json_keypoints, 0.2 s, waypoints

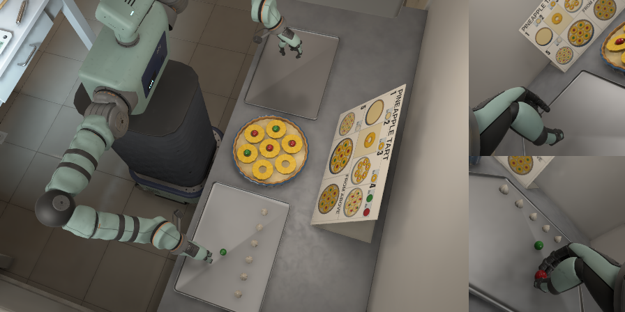R 422 -487 23, 0 0 -100, 98 -18 0, 14, tips 13 26 105, 20 52 106, 6 53 105. L 504 242 135, -1 0 -100, -100 0 1, 24, tips 13 -14 105, 13 -65 106, 5 -37 62. Base. Camera 694 -605 1293, -20 34 -92, 94 32 -9
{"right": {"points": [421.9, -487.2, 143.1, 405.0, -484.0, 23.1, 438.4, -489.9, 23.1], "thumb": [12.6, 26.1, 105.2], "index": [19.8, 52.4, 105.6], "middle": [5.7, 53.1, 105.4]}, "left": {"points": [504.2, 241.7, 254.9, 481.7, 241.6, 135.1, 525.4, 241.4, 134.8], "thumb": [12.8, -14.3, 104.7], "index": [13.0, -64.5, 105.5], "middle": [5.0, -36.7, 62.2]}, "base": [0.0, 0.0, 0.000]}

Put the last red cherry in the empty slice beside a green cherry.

{"right": {"points": [421.5, -486.8, 150.4, 411.3, -484.8, 30.4, 431.5, -488.4, 30.4], "thumb": [13.3, 34.0, 103.5], "index": [20.0, 48.7, 104.8], "middle": [5.6, 49.6, 104.3]}, "left": {"points": [504.2, 242.8, 254.6, 482.1, 242.7, 134.7, 525.2, 242.5, 134.5], "thumb": [13.3, -14.2, 104.7], "index": [13.0, -65.2, 105.5], "middle": [4.9, -36.7, 60.9]}, "base": [0.5, 0.6, 0.000]}
